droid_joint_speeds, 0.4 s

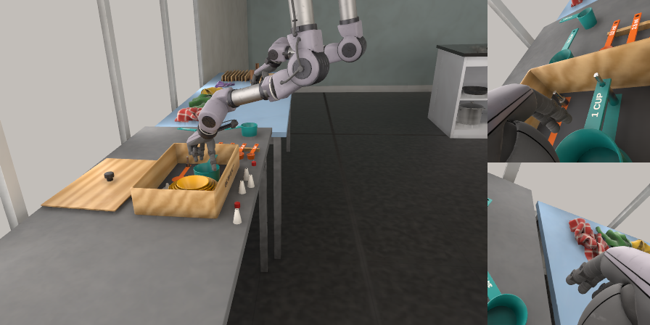R joints -16 5 108 -7 -56 21, 388 -320 208, 0 1 -100, 96 -27 -1, 96, tips 15 -12 123, 26 105 124, 5 106 125, -16 106 122, -40 102 103. L joints -18 4 91 29 -42 -41, 327 243 76, 0 -1 -100, -89 46 0, 96, tips 15 11 123, 26 -103 125, 5 -104 125, -12 -42 61, -27 -38 55. Torso joints 789. Base. Camera -389 1227 573, 46 -80 -38, -87 -48 -4

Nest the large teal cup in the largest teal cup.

[0.43, -0.30, -1.08, -0.71, 0.51, 0.68, 0.00, 0.000, 0.000, 0.000, 0.000, 0.000, 0.000, 0.000, 0.000, 0.000, 0.000, 0.000, 0.000, 0.000, 0.000, 0.000, -0.24, 0.21, 0.76, -0.21, -0.37, 0.65, 0.00, 0.000, 0.000, 0.000, 0.000, 0.000, 0.000, 0.000, 0.000, 0.000, 0.001, 0.002, 0.010, -0.001, 0.000, 0.005, 0.000, 0.000, 0.000, 0.000]
